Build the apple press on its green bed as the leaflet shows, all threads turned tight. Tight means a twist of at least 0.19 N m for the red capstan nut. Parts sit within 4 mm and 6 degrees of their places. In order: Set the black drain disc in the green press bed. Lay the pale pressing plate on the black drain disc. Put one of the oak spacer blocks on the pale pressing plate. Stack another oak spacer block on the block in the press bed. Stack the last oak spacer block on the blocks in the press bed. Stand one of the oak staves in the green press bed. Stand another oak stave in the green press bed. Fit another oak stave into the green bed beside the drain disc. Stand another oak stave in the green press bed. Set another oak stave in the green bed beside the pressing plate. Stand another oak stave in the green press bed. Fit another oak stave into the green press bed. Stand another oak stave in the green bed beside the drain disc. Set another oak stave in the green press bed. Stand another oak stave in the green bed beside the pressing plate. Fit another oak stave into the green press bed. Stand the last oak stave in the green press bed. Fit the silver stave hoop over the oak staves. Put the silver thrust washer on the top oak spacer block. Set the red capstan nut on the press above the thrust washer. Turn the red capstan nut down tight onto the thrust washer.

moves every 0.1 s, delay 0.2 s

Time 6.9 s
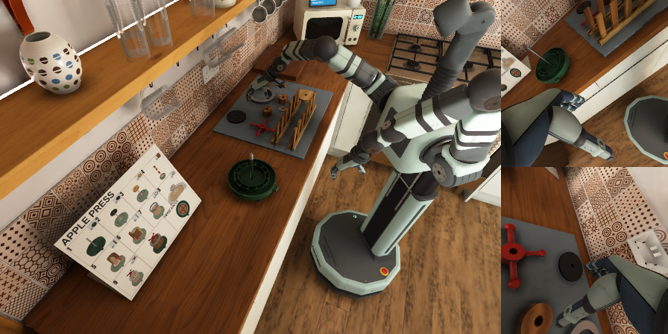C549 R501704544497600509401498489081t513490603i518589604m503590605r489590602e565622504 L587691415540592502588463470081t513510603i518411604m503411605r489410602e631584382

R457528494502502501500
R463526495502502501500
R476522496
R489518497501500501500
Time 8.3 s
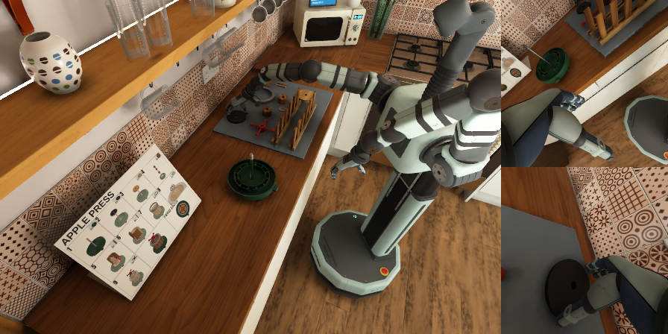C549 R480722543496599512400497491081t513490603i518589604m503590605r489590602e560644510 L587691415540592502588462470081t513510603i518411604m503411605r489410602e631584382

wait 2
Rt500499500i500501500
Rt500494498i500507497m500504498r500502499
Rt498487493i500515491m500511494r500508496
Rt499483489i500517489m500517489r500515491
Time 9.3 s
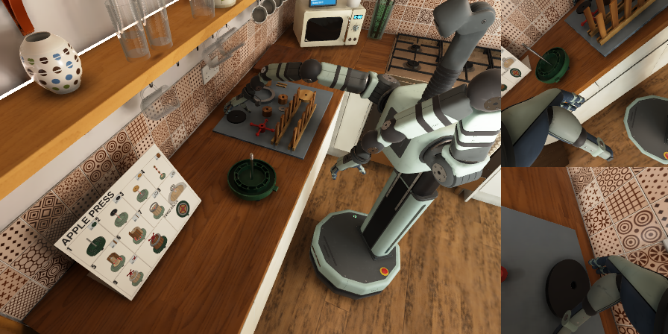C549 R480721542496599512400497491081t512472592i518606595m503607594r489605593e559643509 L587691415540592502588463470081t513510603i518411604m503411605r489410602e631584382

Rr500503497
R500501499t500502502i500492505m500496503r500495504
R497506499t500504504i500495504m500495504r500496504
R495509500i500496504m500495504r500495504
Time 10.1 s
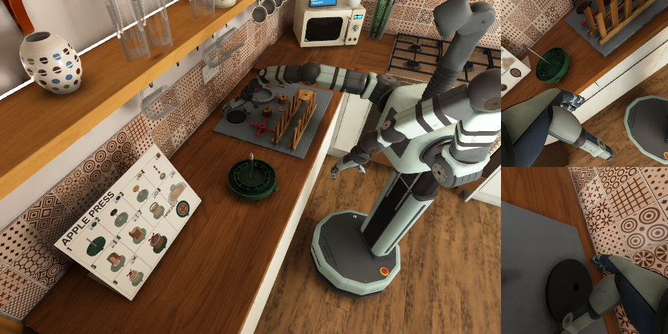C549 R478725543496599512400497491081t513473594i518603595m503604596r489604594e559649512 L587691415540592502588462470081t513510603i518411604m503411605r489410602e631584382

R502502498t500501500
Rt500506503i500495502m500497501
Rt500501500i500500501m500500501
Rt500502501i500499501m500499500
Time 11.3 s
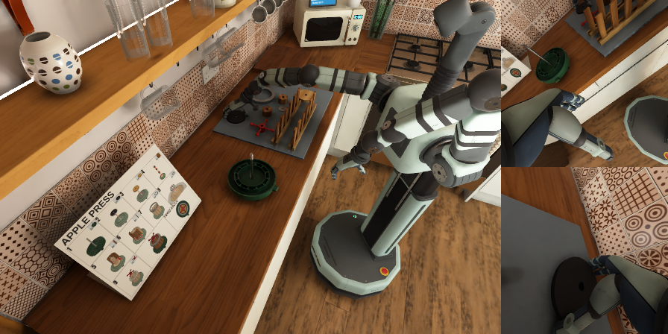C549 R477727542496599512400497491081t513481598i517596599m503599599r490596599e559651512 L587691415540592502588463470081t513510603i518411604m503411605r489410602e631584382

Rr500498501
Ri500497502m500498501r500498501
Rt500504502i500496502m500498501r500498501
Rt500505502m500497501r500498501
Ri500496502r500498501
Rt500505502i500495502m500497501r500498501
Rt500505502
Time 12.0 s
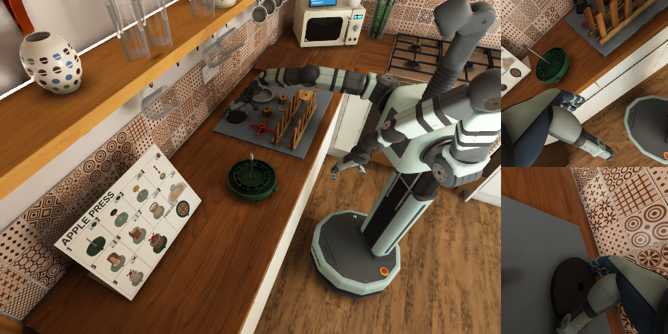C549 R477727542496599512400497491081t513483600i517594601m503595602r490590602e559650512 L587691415540592502588463470081t513510603i518411604m503411605r489410602e631584382

Rm500497502
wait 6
R502500500
R502499500
R501498500
R501497499
R502495499
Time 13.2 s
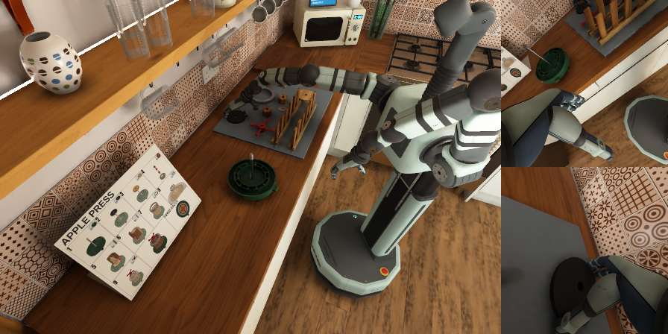C549 R477727543496599512400497491081t513484600i518594601m503595603r490590602e559650512 L587691415540592502588462470081t513510603i518411604m503411605r489410602e631584382

R502492499t498504501
R502491498
R502491498
hold
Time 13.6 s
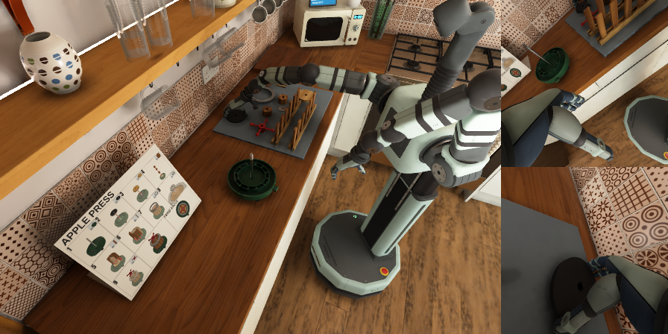C549 R477725543496599512400497492081t513484600i518594601m503595603r490591602e559648512 L587691415540592502588462470081t513510603i518411604m503411605r489410602e631584382

R502497499
hold
hold
R501487499
R502476499
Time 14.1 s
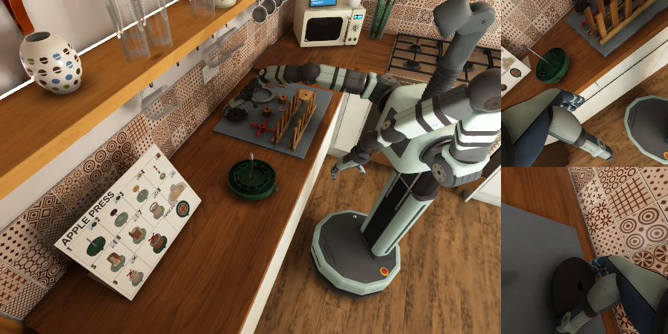C549 R477724542496599512400497491081t512484600i518594601m503595603r490591602e559648511 L587691415540592502588462470081t513510603i518411604m503411605r489410602e631584382

R502469499m501497500r500498501
R502470499
R502475499
R502483499t499503501r500497501
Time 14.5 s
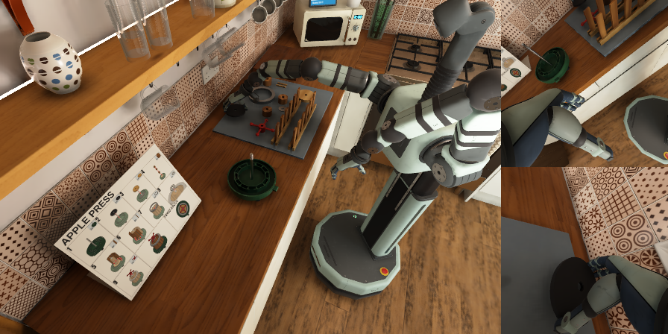C549 R477713542496599512400497491081t512484600i518594601m504595602r490590602e560640511 L587691415540592502588462470081t513510603i518411604m503411605r489410602e631584382

R502491500
hold
hold
hold
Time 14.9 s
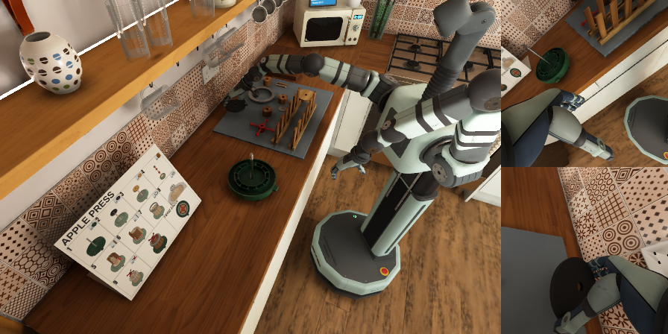C549 R477709543496599512400497491081t512484600i518594601m504595602r490590602e561638511 L587691415540592502588462470081t513510603i518411604m503411605r489410602e631584382

B496499505
B486494518
B471487536
B458481552
B451478561
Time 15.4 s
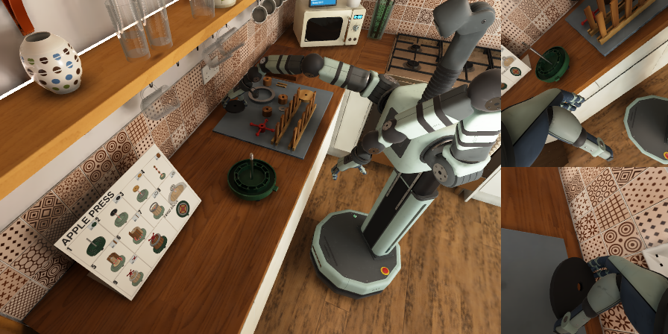C549 R476710538496599512401497488081t512484600i518594601m504595602r490590602e563637509 L590692414540591504588462473081t513510603i518411604m503411605r489410602e640584385

B451478561
B457481554
B468486540
B484492521
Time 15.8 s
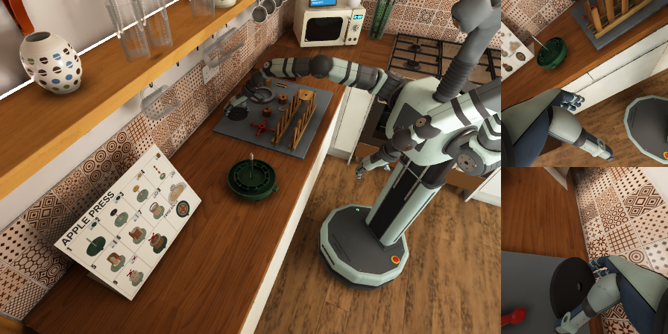C549 R482708521493599510404496472081t512484600i518594601m504595602r490590602e570638505 L616691418538592510592463488081t513510603i518411604m503411605r489410602e667584395

hold
hold
hold
hold
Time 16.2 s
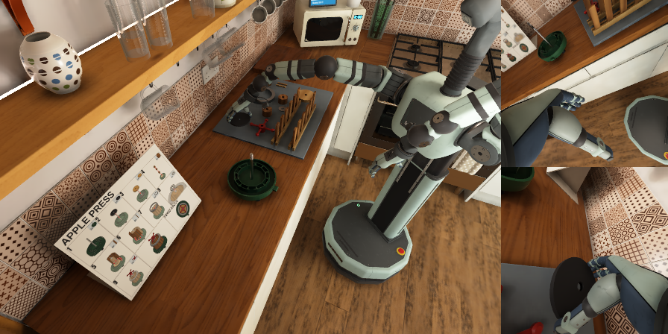C549 R483709515493599510406497466081t512484600i518594601m504595602r490590602e571638505 L621691419538592512592463493081t513510603i518411604m503411605r489410602e672584398

hold
hold
hold
hold
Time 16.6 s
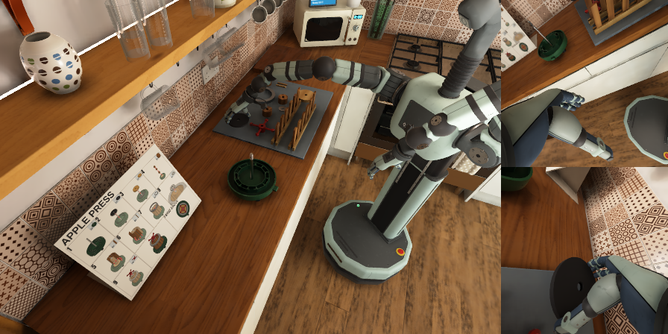C549 R483709514493599510406497466081t512484600i518594601m504595602r490590602e571638504 L621691419538592512592463493081t513510603i518411604m503411605r489410602e672584398

hold
hold
R506490485
R508482470
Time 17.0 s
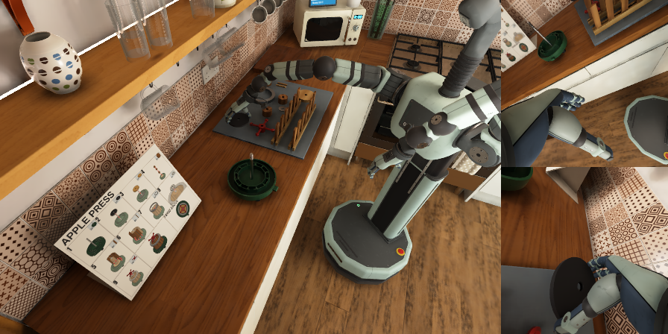C549 R482709514493599510406497466081t512484600i518594601m504595602r490590602e571638505 L620691419538592512592462493081t513510603i518411604m503411605r489410602e672584398

R510476456
R511475450t500503501i499496502m499497501r501498501
R511474448
R511474449
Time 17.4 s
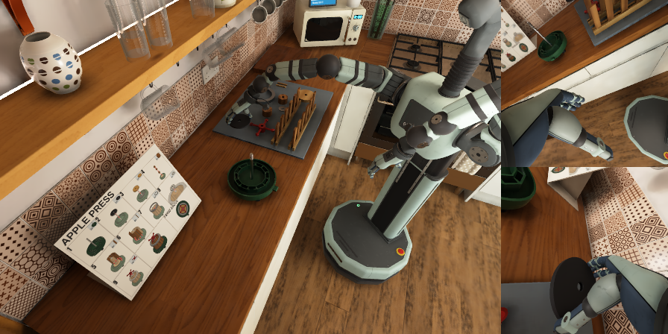C549 R485702501493599510406497466081t512484600i518594601m504595602r490590602e575629492 L621691419538592512592463493081t513510603i518411604m503411605r489410602e672584398

R512473449
R512473449
R512473448
R511474448
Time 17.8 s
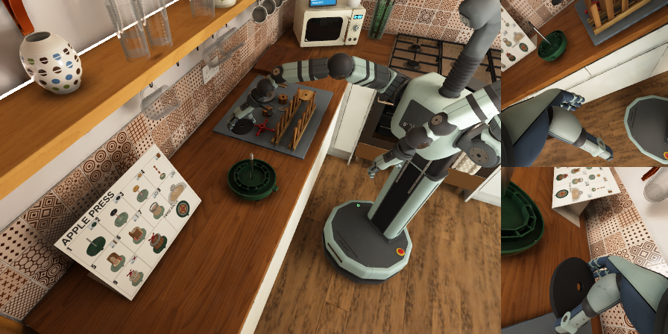C549 R489692480493599510406497466081t513483600i517594601m503594603r490590603e582622480 L621691419538592512592462493081t513510603i518411604m503411605r489410602e672584399

R511474448500500501500
R511474449
R512474449
R511476450t498504501m501497501r500498500
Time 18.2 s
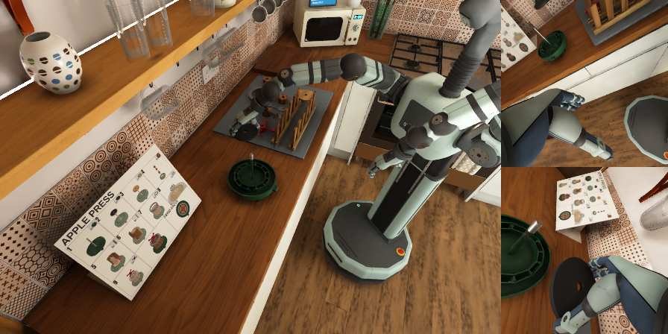C549 R492682458493599511406497466081t513483600i517594601m503594603r490590603e588619471 L621691419538592512592462493081t513510603i518411604m503411605r489410602e672584399

R510490455
R508506463
R506516478
R503518493
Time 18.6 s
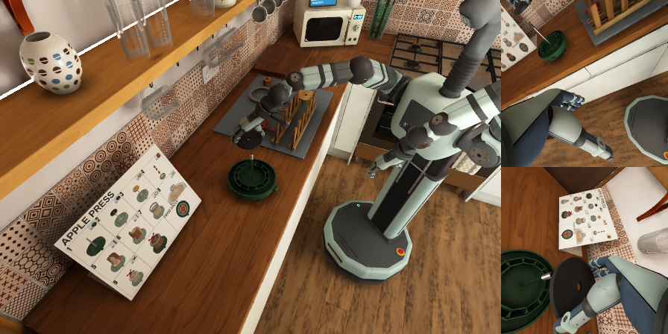C549 R496675438493599510406497466081t513484600i517594601m503595603r490590602e590621465 L621691419538592512592463493081t513510603i518411604m503411605r489410602e672584399

R502512501
hold
hold
hold
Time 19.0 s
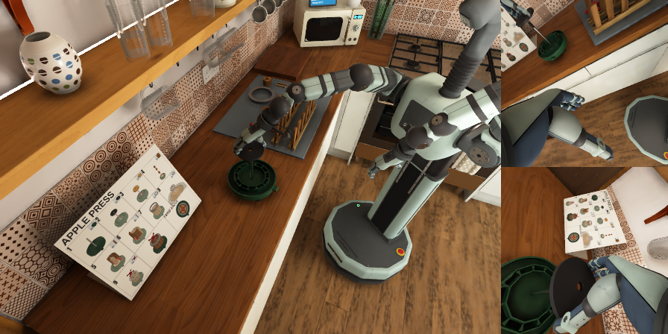C549 R497681434493599510406497466081t513484600i517594601m503595603r490590602e590624463 L621691419538592512592462493081t513510603i518411604m503411605r489410602e672584399

hold
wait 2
R501499501
R501500502
hold
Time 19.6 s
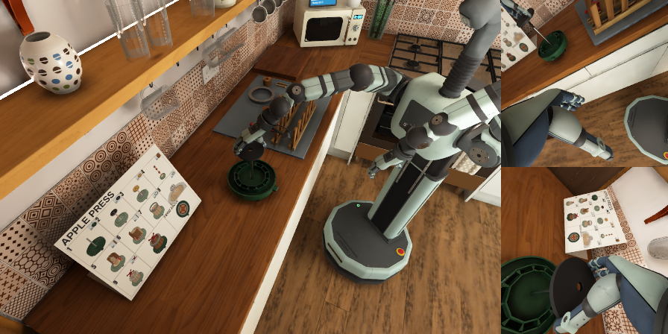C549 R497681434493599510406497466081t513484600i517594601m503595603r490590602e590624464 L621691419538592512592463493081t513510603i518411604m503411605r489410602e672584398

R502499501i500497501
hold
hold
R504498497500500501500
R506497494500500502500
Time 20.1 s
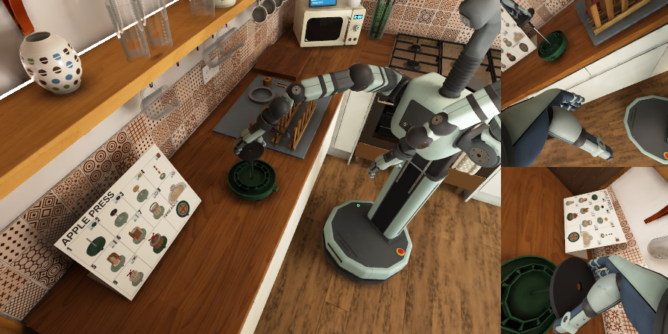C549 R497682435493599510406497466081t513484600i517595601m503595603r490590602e590624464 L621691419538592512592463493081t513510603i518411604m503411605r489410602e672584399

R505497495
R503498498
hold
hold
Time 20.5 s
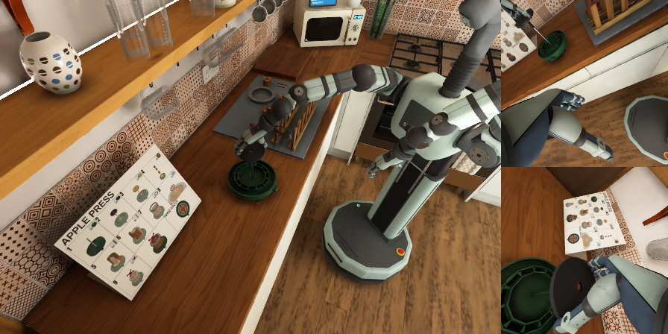C549 R498681433491599511406495466081t513484600i517595601m503595603r490590602e592623462 L621691419538592512592463493081t513510603i518411604m503411605r489410602e672584399

hold
hold
hold
R502500500501500500500
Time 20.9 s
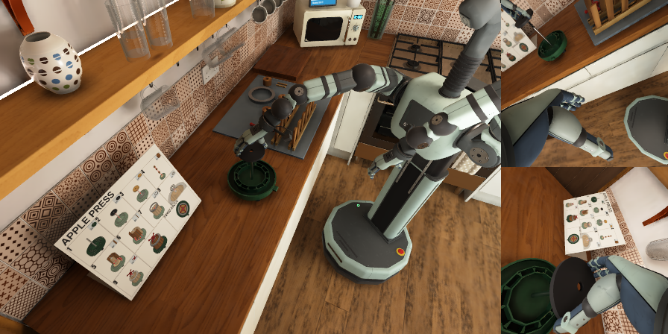C549 R498681433491599511406495466081t513484600i517595601m503595603r490590602e592623462 L621691419538592512592463493081t513510603i518411604m503411605r489410602e672584398

R502502500
R502504500501500500500
R502505501
R502505501
R502505501
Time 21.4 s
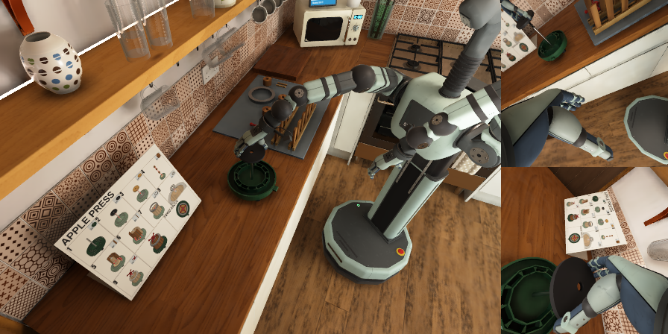C549 R498683433492599512406496466081t513484600i517595601m503595603r490590602e592624461 L621691419538592512592463493081t513510603i518411604m503411605r489410602e672584398

R501505501
R501505501
R501506500
R501506500
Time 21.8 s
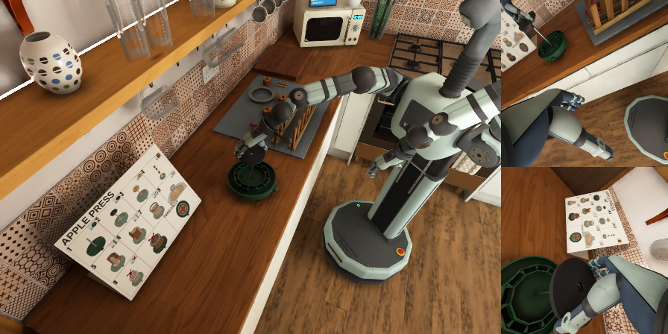C549 R498685433491599512406496466081t512484600i517595601m503595603r490590602e591625461 L621691419538592512592463493081t513510603i518411604m503411605r489410602e672584398

hold
R502501500
R502500500500500500500
hold
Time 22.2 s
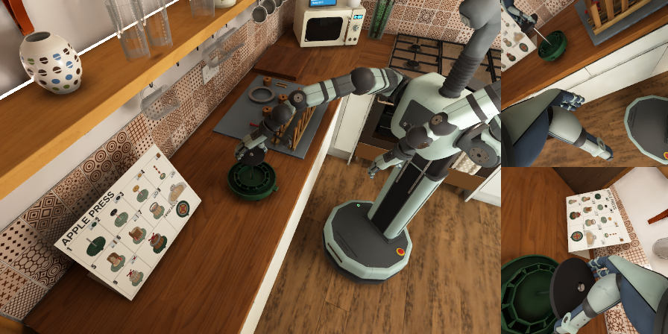C549 R498687433492599512406496466081t512484600i517594601m503595603r490590602e591625461 L621691419538592512592463493081t513510603i518411604m503411605r489410602e672584398

hold
R501506500497500499500
R501514501493500497500
R501517502489499495500
R500515502486499495500e486507513
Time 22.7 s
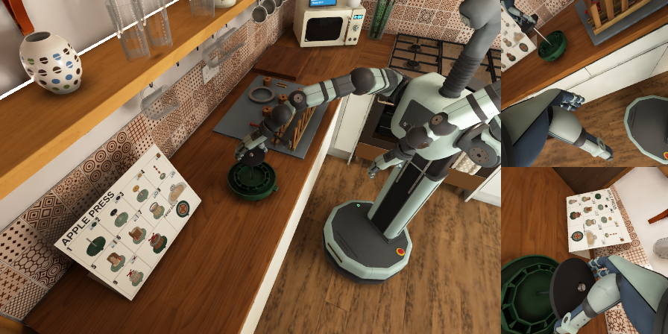C549 R498689433493599509406496466081t511484600i517594601m503595603r490590602e590626462 L621691419538592512592463493081t513510603i518411604m503411605r489410602e672584399

R500513502484499494500
R501513502483500494500
R501514501483500494500
R501516501485499494500t501504501
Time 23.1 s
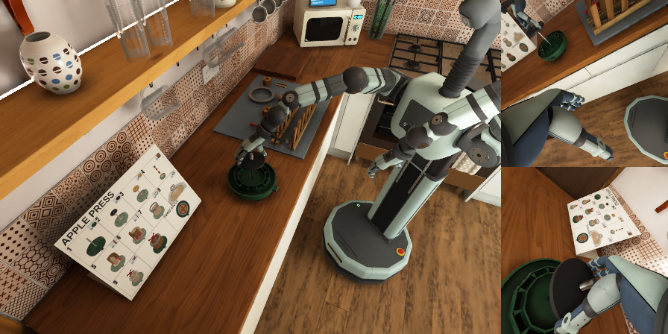C549 R498695433501599489406497466081t511483600i517594601m503595603r489590602e585628468 L621691419538592512592463493081t513510603i518411604m503411605r489410602e672584398

R501523500491499496500
R502530499
R502530498499500500500
R502525498
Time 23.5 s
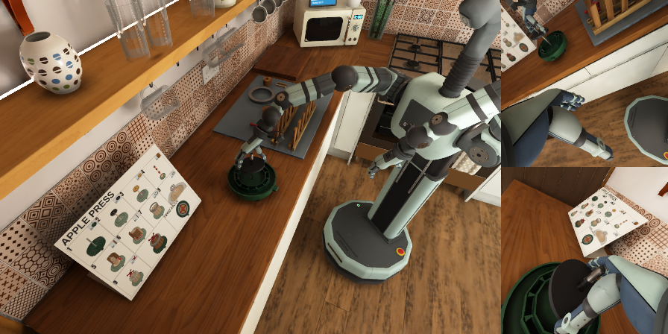C549 R498703433507596472406497466081t512484600i517594601m503595603r489590602e580633473 L621691419538592512592463493081t513510603i518411604m503411605r489410602e672584398

R502519499
R502513499
R502506499t502504501m500498500r500497501
hold
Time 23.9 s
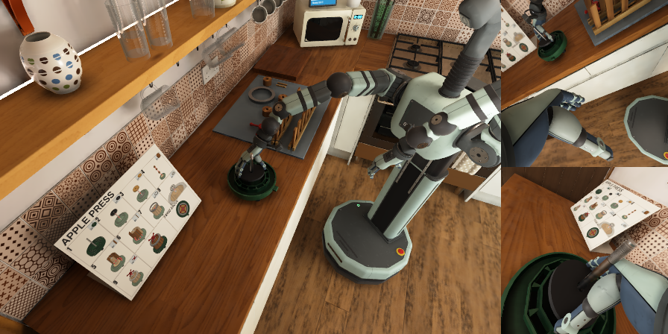C549 R498713433507595471406497466081t512484600i517594601m503595603r489590602e578639473 L621691419538592512592463493081t513510603i518411604m503411605r489410602e672584398

hold
hold
R502499498t500502501i500498501r500498501
Rt500501500i500499500m500499500r500499500
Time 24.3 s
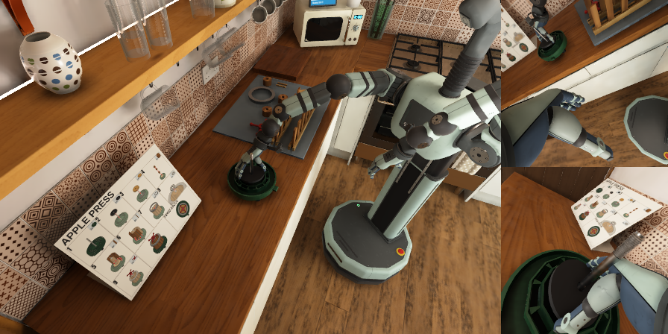C549 R498714433507595471406496466081t513484600i517594601m502595602r489590602e578639473 L621691419538592512592463493081t513510603i518411604m503411605r489410602e672584398

Rt500499500i500501500m500501500r500501500
R502500499i500501499m500501499r500501499
R502499499t500499500i500501499m500502499r500501499
Rt498499499i500502499r500502499
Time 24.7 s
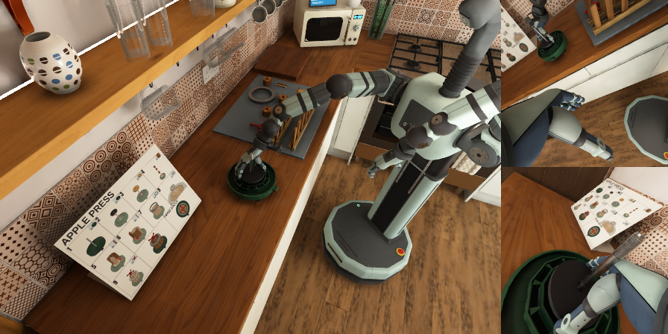C549 R498714433507595471406496466081t512482600i517595601m502596602r489591602e578639473 L621691419538592512592463493081t513510603i518411604m503411605r489410602e672584398

R502497499t500497498i500504498m500504498r500504498
R502494499t501495497i500506496m500505496r500506496
R502482499t500496498m501504497r500510493
R502469500t499498498r500508495
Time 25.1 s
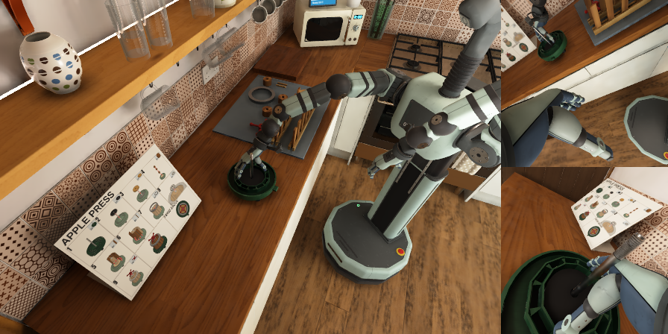C549 R498713433507595471406497466081t512480598i517598599m502599600r489594600e578638473 L621691419538592512592462493081t513510603i518411604m503411605r489410602e672584398

R502461500t500500499
R503460500
R502460500t501500500
R501461500
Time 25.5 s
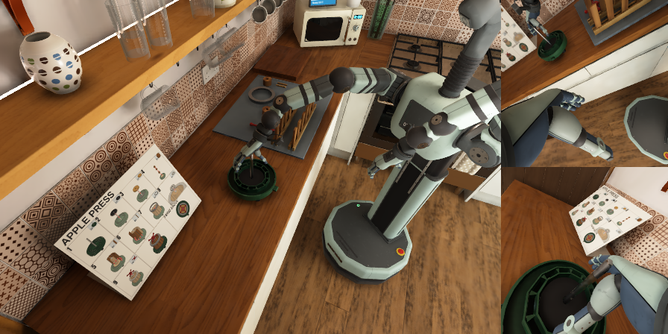C549 R498700433507595471406497466081t512478596i517601597m503601598r489602595e580630474 L621691419538592512592463493081t513510603i518411604m503411605r489410602e672584399

R501461501501502500500
R502461504501503500500
R504467521502507500500
R506475540502511499500
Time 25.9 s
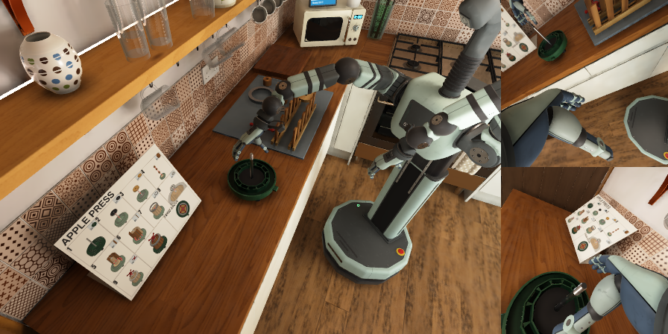C549 R498684433507596472405497468081t513478596i517601597m503601598r489602595e584622476 L621691419538592512592462493081t513510603i518411604m503411605r489410602e672584398

R508482552503513499500e515475505
R508486557503513499500e513479505
R507488558503513499500
R507489557503513498500
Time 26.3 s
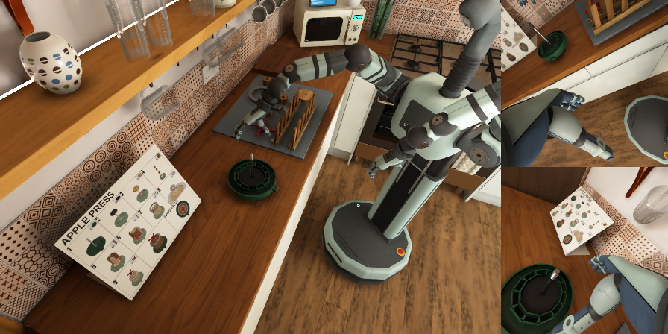C549 R500676452503597475401499484081t513478596i517601597m503601598r489602595e590611478 L621691419538592512592463493081t513510603i518411604m503411605r489410602e672584398

R507489557503513498500
R508488557503513499500
R509488558503513499500
R510490557503513499500
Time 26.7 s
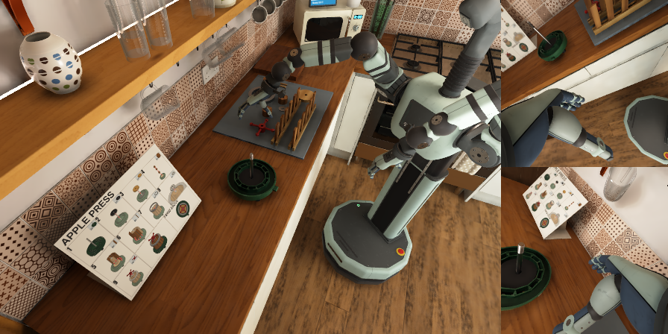C549 R503671476501598478400502503081t513478596i517601597m503601598r489602595e595604483 L621691419538592512592462493081t513510603i518411604m503411605r489410602e672584398

R512493556503514498500
R514496556503514498500
R517498555504514498500
R520501554504514499500
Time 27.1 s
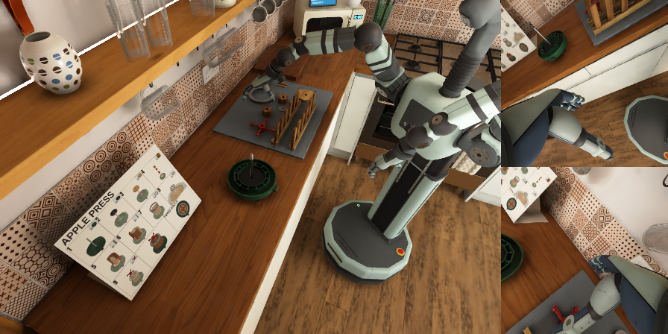C549 R507669500499598482403504523081t513478596i517601597m503601598r489602595e598599488 L621691419538592512592463493081t513510603i518411604m503411605r489410602e672584398

R523504553503514499500e502498503
R525508552503514499500e500499503
R527512549504515498500
R530515547504515498500
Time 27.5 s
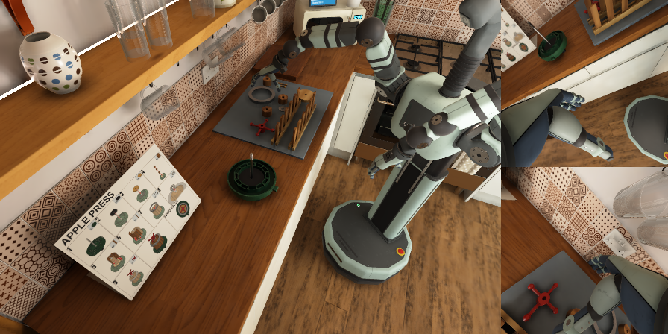C549 R516671523498599487409504542081t513478596i517601597m503601598r489602595e599597490 L621691419538592512592463493081t513510603i518411604m503411605r489410602e672584398

R532518545503514498500
R534520543503514499500
R535522540503513499500
R536525538503513499500
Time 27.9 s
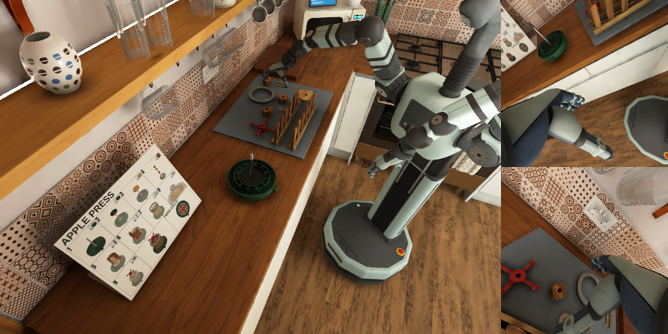C549 R529679542498600491420504560081t513478596i517601597m503601598r489602595e599597492 L621691419538592512592462493081t513510603i518411604m503411605r489410602e672584398

R537527536503513498500
R538528534504513498500
R538528533504513499500e485512508
R538528533503513499500e484514512
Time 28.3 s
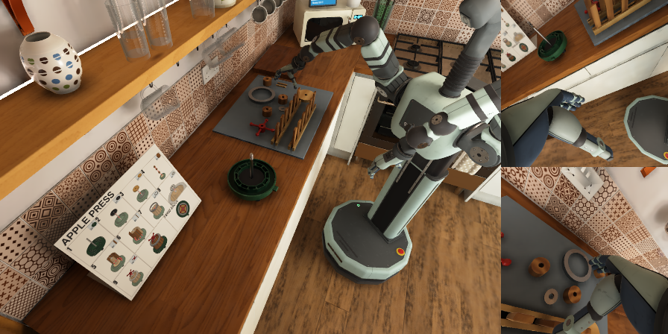C549 R544690558500600496433503574081t513478596i517601597m503601598r489602595e595599496 L621691419538592512592463493081t513510603i518411604m503411605r489410602e672584398

R538528534503513499500
R539528534503513498500
R539528534503513498500
R537528534503513499500
